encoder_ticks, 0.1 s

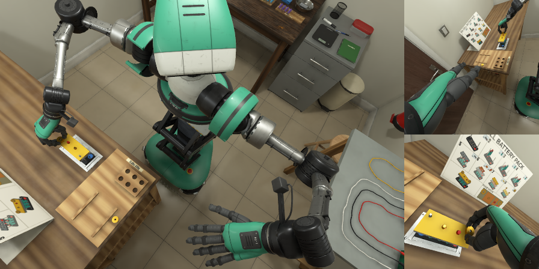R joints 114 76 -114 123 -121 62 -119, 485 -282 954, -3 1 -100, 99 -10 -3, 17, tips 15 31 124, 24 62 125, 6 64 125, -10 40 64, -21 40 58. L joints 50 96 -6 101 125 -99 -12, 342 388 1223, -17 -9 -98, -79 61 8, 49, tips 69 -87 87, 34 -146 93, 6 -157 98, -23 -147 95, -49 -123 82. Torso joints 260. Base. Camera 439 267 1798, -39 -15 -91, -62 77 14
3346,2918,751,3442,677,2748,698,17,15,31,124,24,62,125,6,64,125,-10,40,64,-21,40,58,2621,3143,1983,3201,3468,927,1907,49,69,-87,87,34,-146,93,6,-157,98,-23,-147,95,-49,-123,82,260,0,0,2048

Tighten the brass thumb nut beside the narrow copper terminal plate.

3319,2812,774,3430,626,2961,1056,1,18,52,117,22,52,122,6,54,121,-10,40,61,-21,40,56,2618,3141,1984,3201,3466,927,1907,49,69,-88,87,34,-146,93,5,-157,98,-23,-148,93,-48,-124,83,260,0,0,2048
